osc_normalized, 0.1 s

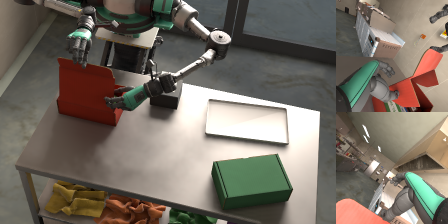R 618 32 338, 77 12 -62, 62 8 78, 78, tips 16 -4 122, 24 89 125, 6 89 125, -9 40 66, -21 40 60. L 575 129 161, -20 -88 -43, -98 22 1, 45, tips 12 -16 125, 24 -76 126, 6 -75 126, -10 -40 66, -22 -39 60. Base. Camera 1796 601 1474, -67 -14 -73, -25 97 5

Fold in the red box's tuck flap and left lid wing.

[0.000, 0.000, 0.000, 0.000, 0.000, 0.000, -0.73, -0.007, -0.020, -0.006, 0.000, 0.000, 0.000, 0.000, 0.000, 0.000, 0.000, 0.000, 0.000, 0.000, 0.000, 0.000, 0.005, -0.026, -0.004, -0.001, 0.001, 0.015, 0.20, 0.001, 0.024, 0.001, 0.000, 0.007, 0.000, 0.000, 0.008, 0.000, 0.000, 0.000, 0.000, 0.000, 0.000, 0.000, 0.000, 0.000, 0.000]
